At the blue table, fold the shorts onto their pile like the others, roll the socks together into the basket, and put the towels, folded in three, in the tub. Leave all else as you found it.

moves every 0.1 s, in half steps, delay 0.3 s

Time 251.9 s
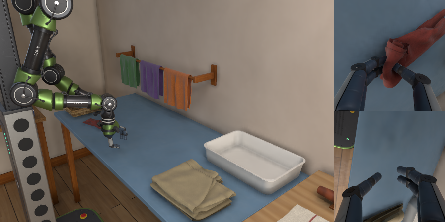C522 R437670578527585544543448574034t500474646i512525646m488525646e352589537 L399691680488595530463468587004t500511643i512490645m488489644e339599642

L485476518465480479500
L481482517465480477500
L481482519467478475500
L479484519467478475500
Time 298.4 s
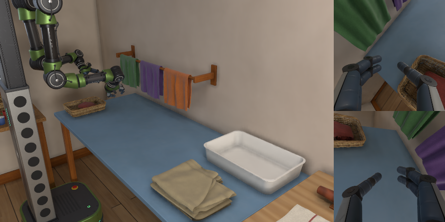C522 R417648713511560580589459518034t500474646i512525646m488525646e353599627 L371646791580559504475540412034t500526646i512475647m488475647e295599726

R529460609534522529500 L543464553467490475500
R529460609532522531500 L543466553467490475500
R529462607532520531500 L543466553468490473500
R528464601530520529500 L539468550469490475500
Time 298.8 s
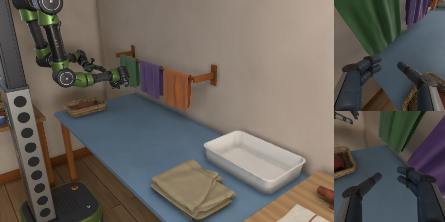C522 R422641732513545588596473500034t500474646i512525646m488525646e362599633 L378640800588547499486525404034t500526646i512475647m488475647e300597739

R525466591527518524500 L536470546473490478500
R520472574523516520500 L529474535478492483500
R515478553518512515500 L521480523484494486500
R508488529 L512486512
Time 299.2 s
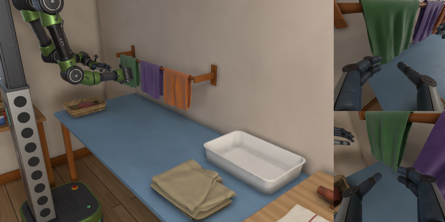C522 R427635751517532593599492485034t500474646i512525646m488525646e370597641 L386635810594533497494508400034t500526646i512475647m488475647e304592751

hold
R500496500502502500500
L499498496500500500500
hold
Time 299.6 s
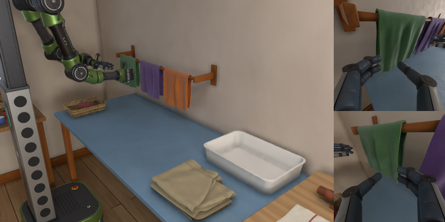C522 R429632758519526595598500480034t500474646i512525646m488525646e374596645 L389632813596526497497501400034t500526646i512475647m488475647e306590756

hold
hold
L499498496
R499498496
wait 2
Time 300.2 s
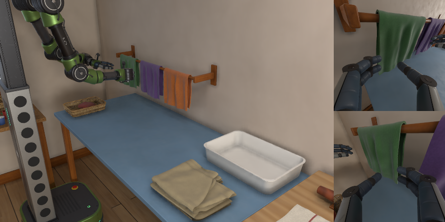C522 R429632758520526594598500479034t500474646i512525646m488525646e373596645 L389632813596526497497500400034t500526646i512475647m488475647e306590756

L499498496
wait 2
R501502508t500495500i500505500m500505500 L510506499t500505500i500495500m500495500
R505506521 L520514503
R511510538 L535520507
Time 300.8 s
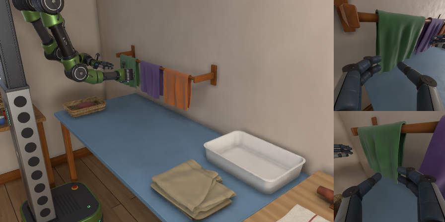C522 R429632758520526594598500479034t500474646i512525646m488525646e373596644 L389632813596526497497500400034t500526646i512475647m488475647e306590755

R519512549 L547524513
R526508556 L556518516500500500500
R528504557 L560510515
R522500554 L556502506
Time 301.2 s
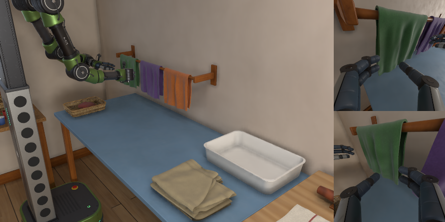C522 R430633762520526595598500479043t500470646i512529647m488530646e377595649 L393634814596526497497500400043t500531646i512471647m488471647e309588760

R511498548 L550498493
R494496544 L540498475
R480496540 L534496462
R475496533 L524496461
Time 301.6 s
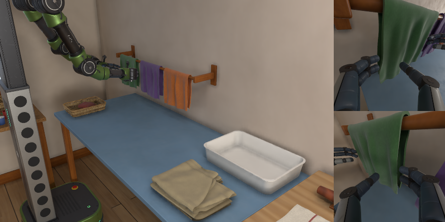C522 R435634773520526595598500479043t500469646i512530647m488530646e384590658 L403637816597526497497500400044t500531646i512470647m488470647e316582767

R476498523 L517496468
L509496481
hold
R498498500 L501498494
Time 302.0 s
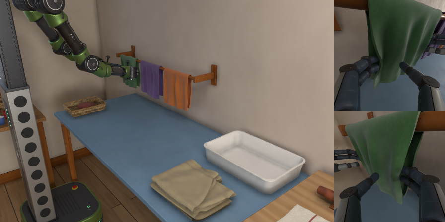C522 R432634780520526595598500479043t500469646i512530647m488530646e385588662 L409637811596526497497500400044t500531646i512470647m488470647e317584762

hold
hold
hold
hold
